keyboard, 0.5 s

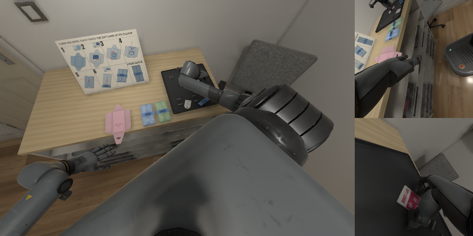R 152 664 596, 14 98 -10, 70 -3 71, 29, tips 17 16 108, 27 78 109, 6 44 69, -13 40 60. L -392 639 61, -23 96 -15, -56 -26 -79, 48, tips 71 -87 87, 34 -146 93, 6 -157 97, -22 -148 93. Base. Camera 1529, 0 89 45, 100 0 0

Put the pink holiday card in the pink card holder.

R> a8 r23 s6 q1 x15 thumb 1 -1 1 middle 0 0 -2 ring 0 1 -1 L> x1
